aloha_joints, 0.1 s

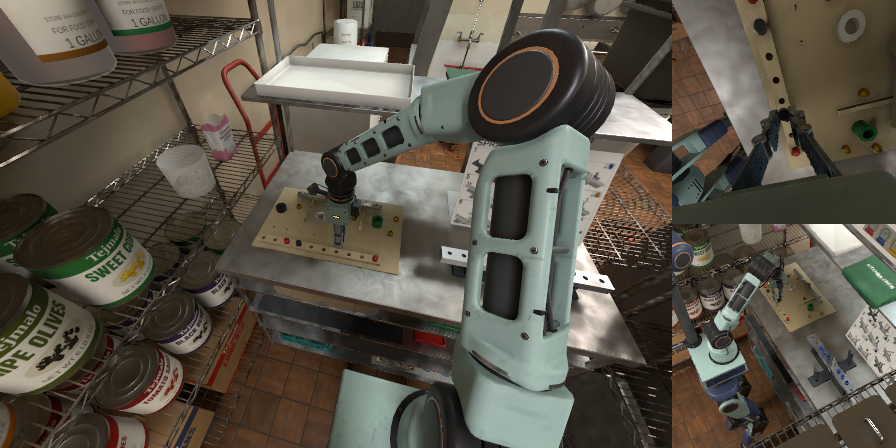R joints -1 40 40 104 -34 48 -32, 449 253 85, 1 0 -100, 100 1 1, 18. Torso joints 424. Base. Camera -4 154 678, 65 16 -75, 24 -97 0
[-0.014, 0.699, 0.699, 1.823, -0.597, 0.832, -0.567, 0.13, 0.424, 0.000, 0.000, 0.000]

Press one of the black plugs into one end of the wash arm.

[0.106, 0.628, 0.739, 1.869, -0.548, 0.854, -0.671, 0.00, 0.424, 0.000, 0.000, 0.000]
